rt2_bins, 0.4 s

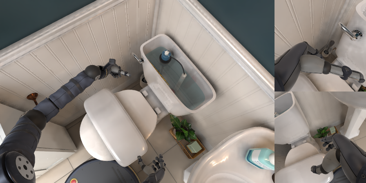R 383 64 291, 13 76 -64, 77 -48 -42, 81, tips 15 3 124, 21 106 124, 4 93 126, -13 83 122, -28 76 110. L 514 499 200, 40 -49 -77, -42 -85 32, 58, tips 89 25 88, 21 -52 124, 5 -43 114, -10 -39 106, -21 -41 97. Camera 351 103 1151, 18 27 -95, 83 -56 0

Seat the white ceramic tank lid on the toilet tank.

0 107 138 58 162 159 100 39 128 128 128 128 128 128 128 128 128 128 128 128 128 128 128 107 153 81 143 115 162 103 128 128 128 128 128 128 128 128 128 128 128 128 128 128 128
